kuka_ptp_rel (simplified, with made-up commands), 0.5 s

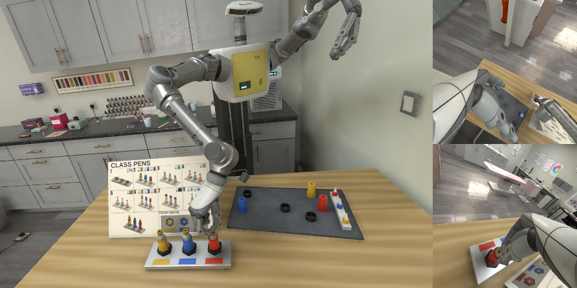R joints 71 68 -100 74 -121 64 -59, 641 -549 93, 10 0 -100, 16 -99 1, 0, tips 19 45 121, 20 54 122, 7 48 75, -11 43 66. L joints 111 2 -31 32 71 -101 81, 694 -204 585, -43 -54 -73, -79 -17 59, 104, tips 9 10 133, 25 -112 135, 6 -113 135, -11 -113 131. Torso joints 894. Base. Camera 1109 -708 593, -83 38 -40, 46 88 -12

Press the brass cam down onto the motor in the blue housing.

R: PTP_REL {A1 -0.97, A2 7.91, A3 -0.40, A4 3.63, A5 -0.01, A6 -3.07, A7 -3.43}
R: SET_index({index_x -0.1, index_y -0.6, index_z 0.9})
R: SET_middle({middle_x 0.2, middle_y 0.1, middle_z -5.4})
R: SET_ring({ring_x 0.0, ring_y 1.3, ring_z -4.6})
L: PTP_REL {A1 0.08, A2 -0.05, A3 -0.03, A4 -0.21, A5 0.02, A6 0.06, A7 -0.11}
